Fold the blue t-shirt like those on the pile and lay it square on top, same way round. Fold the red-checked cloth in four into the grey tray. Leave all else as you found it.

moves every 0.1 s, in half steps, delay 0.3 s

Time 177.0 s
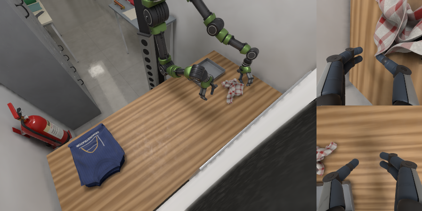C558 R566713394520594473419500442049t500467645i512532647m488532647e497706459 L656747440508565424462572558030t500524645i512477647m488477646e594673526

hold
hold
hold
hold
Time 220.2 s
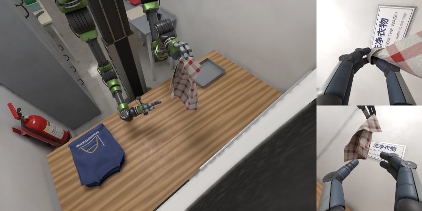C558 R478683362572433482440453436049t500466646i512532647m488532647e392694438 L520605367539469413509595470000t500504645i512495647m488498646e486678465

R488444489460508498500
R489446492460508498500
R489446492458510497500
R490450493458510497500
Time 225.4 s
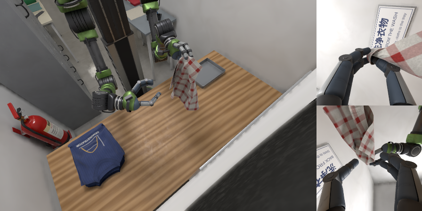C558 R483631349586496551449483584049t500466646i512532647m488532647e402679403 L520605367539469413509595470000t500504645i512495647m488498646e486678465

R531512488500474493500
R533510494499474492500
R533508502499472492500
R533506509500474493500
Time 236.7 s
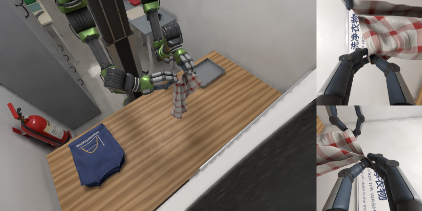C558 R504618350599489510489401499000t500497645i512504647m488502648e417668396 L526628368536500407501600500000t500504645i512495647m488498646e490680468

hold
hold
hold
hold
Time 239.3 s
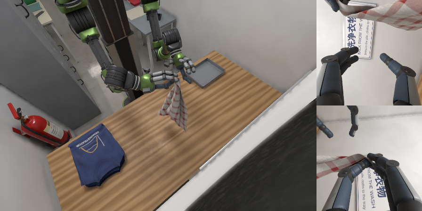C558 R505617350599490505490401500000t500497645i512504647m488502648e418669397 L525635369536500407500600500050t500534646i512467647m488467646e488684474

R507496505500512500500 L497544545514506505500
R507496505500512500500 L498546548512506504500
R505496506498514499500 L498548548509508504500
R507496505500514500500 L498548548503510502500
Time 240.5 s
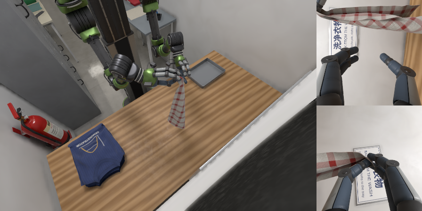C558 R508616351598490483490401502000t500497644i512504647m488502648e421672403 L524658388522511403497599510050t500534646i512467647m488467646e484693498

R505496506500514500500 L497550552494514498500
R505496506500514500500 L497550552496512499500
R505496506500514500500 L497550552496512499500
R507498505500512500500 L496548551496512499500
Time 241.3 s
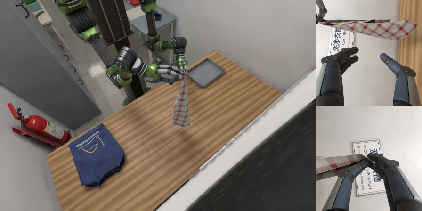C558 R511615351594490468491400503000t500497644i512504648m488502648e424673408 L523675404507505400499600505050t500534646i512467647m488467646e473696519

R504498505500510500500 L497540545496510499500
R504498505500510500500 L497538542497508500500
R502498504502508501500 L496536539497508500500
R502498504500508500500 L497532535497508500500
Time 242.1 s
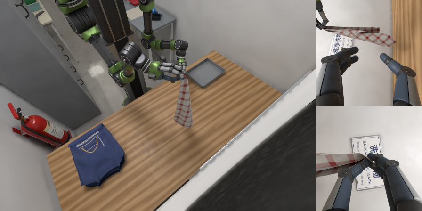C558 R513615352590491458492400504000t500498644i512504648m488502648e427674411 L523689418495501400499600501050t500534646i512467647m488467646e462694528

hold
hold
hold
hold
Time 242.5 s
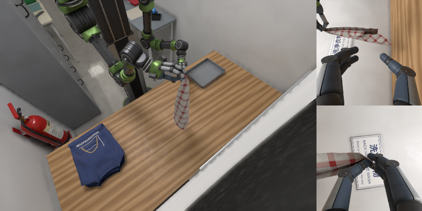C558 R513615352589491456492400504000t500498644i512504648m488502648e427674411 L523691421493500400500600500050t500534646i512467647m488467646e461694529

R497498500
R496498499 L497500500
hold
hold
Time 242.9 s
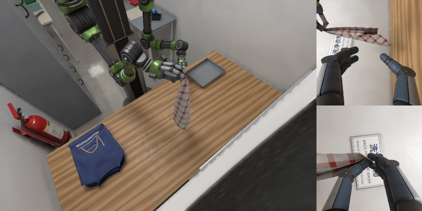C558 R513615352589491456492400504000t500498644i512504648m488502648e427674412 L523691421493500400500600500050t500534646i512467647m488467646e460694529

L497498500
hold
hold
hold
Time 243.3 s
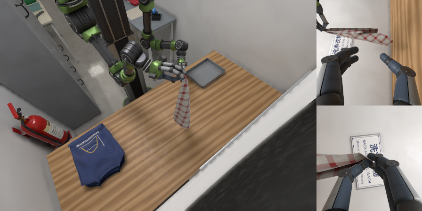C558 R513615352589491456492400504000t500498644i512504648m488502648e427674411 L522691421493500400500600500050t500534646i512467647m488467646e460694529

R497498500
hold
hold
hold
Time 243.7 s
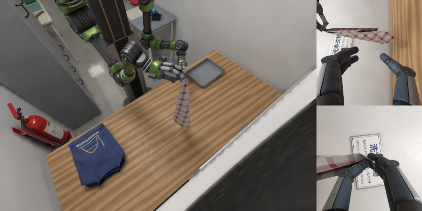C558 R513615352589491456492400504000t500498643i512505648m488502648e427674411 L522691421493500400500600500050t500534646i512467647m488467646e461694529

hold
hold
hold
hold
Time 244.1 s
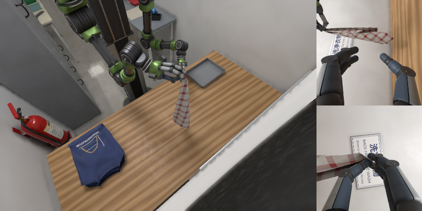C558 R513615352589491456492400504000t500498643i512505648m488502648e427674411 L522691421493500400500600500050t500534646i512467647m488467646e461694529

hold
hold
hold
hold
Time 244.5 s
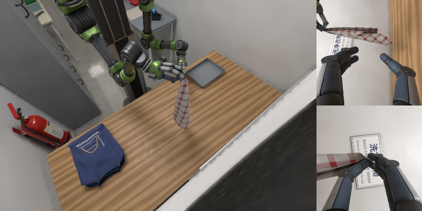C558 R513615352589491456492400504000t500498643i512505648m488502648e427674411 L522691421493500400500600500050t500534646i512467647m488467646e461694529

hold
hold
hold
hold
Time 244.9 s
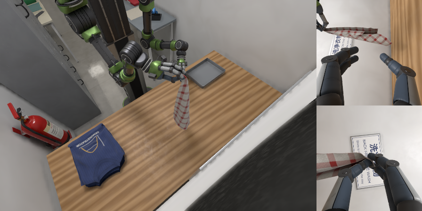C558 R513615352589491456492400504000t500498643i512505648m488502648e427674411 L522691421493500400500600500050t500534646i512467647m488467646e461694529

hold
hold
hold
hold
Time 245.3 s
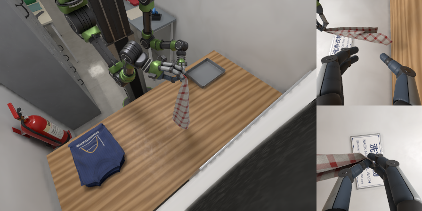C558 R513615352589491456492400504000t500498643i512505648m488502648e427674411 L522691421493500400500600500050t500534646i512467647m488467646e461694529

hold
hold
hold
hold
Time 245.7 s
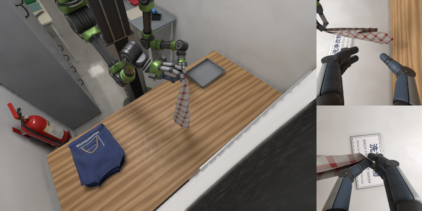C558 R513615352589491456492400504000t500499643i512505648m488502648e427674411 L522691421493500400500600500050t500534646i512467647m488467646e461694529

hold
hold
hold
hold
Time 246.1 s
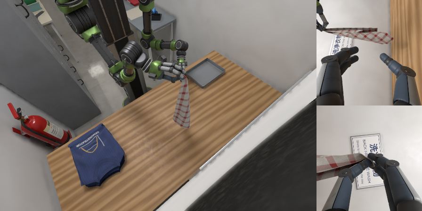C558 R513615352589491456492400504000t500499643i512505648m488502648e427674411 L522691421493500400500600500050t500534646i512467647m488467646e461694529

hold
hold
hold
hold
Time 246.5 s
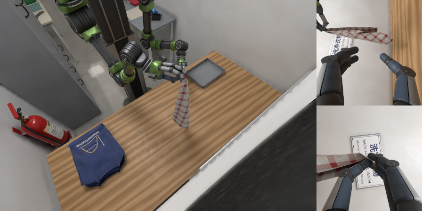C558 R513615352589491456492400504000t500499643i512505648m488502648e427674411 L522691421493500400500600500050t500534646i512467647m488467646e461694529

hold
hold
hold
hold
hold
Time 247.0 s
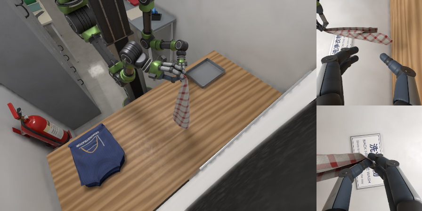C558 R513615352589491456492400504000t500499643i512505648m488502648e427674411 L522691421493500400500600500050t500534646i512467647m488467646e461694529

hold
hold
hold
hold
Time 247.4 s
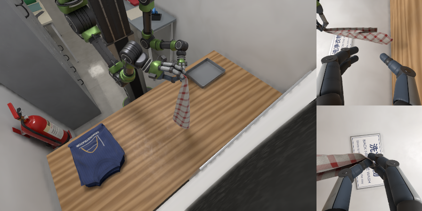C558 R513615352589491456492400504000t500499643i512505648m488502648e427674411 L522691421493500400500600500050t500534646i512467647m488467646e461694529

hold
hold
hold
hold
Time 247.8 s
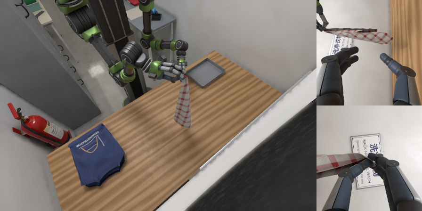C558 R513615352589491456492400504000t500499643i512505648m488502648e427674411 L522691421493500400500600500050t500534646i512467647m488467646e461694529

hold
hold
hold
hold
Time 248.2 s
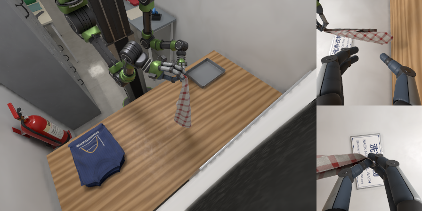C558 R513615352589491456492400504000t500499643i512505648m488503648e427674411 L522691421493500400500600500050t500534646i512467647m488467646e461694529

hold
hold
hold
Ri500473484
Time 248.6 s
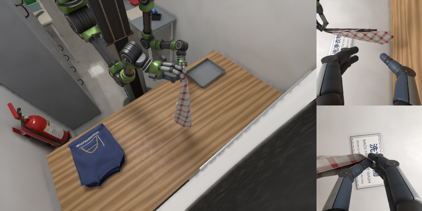C558 R513615352589491456492400504000t500499643i512505648m488503648e427674411 L522691421493500400500600500050t500534646i512467647m488467646e461694529

hold
hold
hold
hold
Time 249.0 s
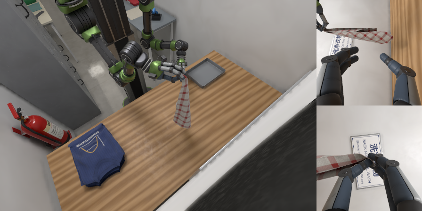C558 R513615352589491456492400504000t500499643i512505648m488503648e427674411 L522691421493500400500600500050t500534646i512467647m488467646e461694529

hold
Rt500524484
hold
hold
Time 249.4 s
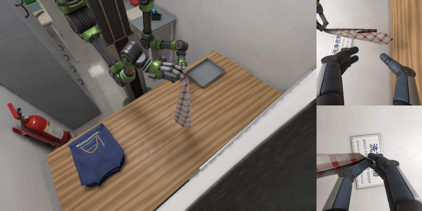C558 R513615352589491456492400504000t500500643i512505648m488503649e427674411 L522691421493500400500600500050t500534646i512467647m488467646e461694529

hold
hold
hold
hold
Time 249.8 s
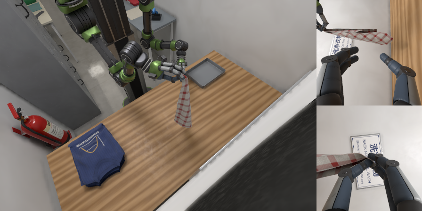C558 R513615352589491456492400504000t500500643i512505648m488503648e427674411 L522691421493500400500600500050t500534646i512467647m488467646e461694529

hold
hold
hold
hold
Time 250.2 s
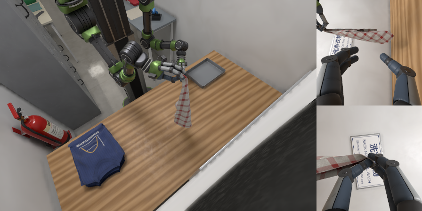C558 R513615352589491456492400504000t500500643i512505648m488502648e427674411 L522691421493500400500600500050t500534646i512467647m488467646e461694529

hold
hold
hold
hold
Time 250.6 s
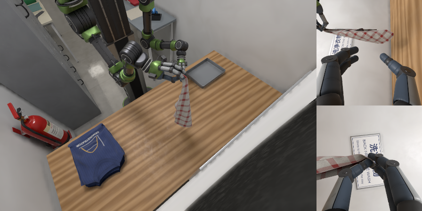C558 R513615352589491456492400504000t500500643i512505648m488502648e427674411 L522691421493500400500600500050t500534646i512467647m488467646e461694529

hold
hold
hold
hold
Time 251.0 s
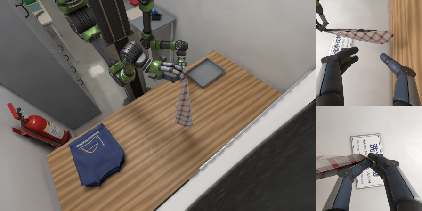C558 R513615352589491456492400504000t500500643i512505648m488502648e427674411 L522691421493500400500600500050t500534646i512467647m488467646e461694529

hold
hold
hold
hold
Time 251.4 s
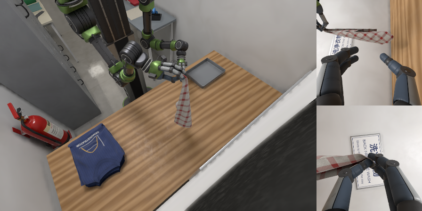C558 R513615352589491456492400504000t500500643i512505648m488502648e427674411 L522691421493500400500600500050t500534646i512467647m488467646e461694529

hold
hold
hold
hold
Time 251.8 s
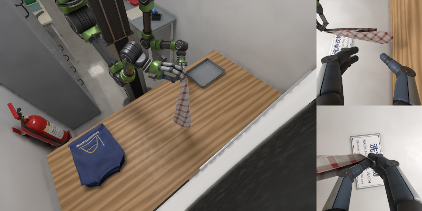C558 R513615352589491456492400504000t500500643i512505648m488502648e427674411 L522691421493500400500600500050t500534646i512467647m488467646e461694529

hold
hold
R500496507500502500500 L497502500498496496500t500499500i500501500m500501500
R502496511500504500500 L496504499499494492500t500491498i500507499m500506499
R506494516498508499500 L491506499499492487500t500496500i500503500m500503500
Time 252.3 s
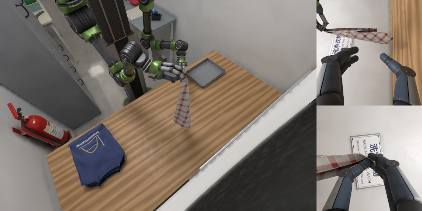C558 R513615352589491456492400504000t500500643i512505648m488502648e427674411 L522691421493500400500600500050t500534646i512467647m488467646e461694529

R507494517498510499500 L491506499499490484500t500492498i500506499m500506499
R508492520498510499500 L490508497498488482500t500483495i500514497m500514497
R508492520498512499500 L492508497500488480500t500496500i500503500m500503500
R511492523498512499500 L491508496500486480500t500506502i500496501m500497501
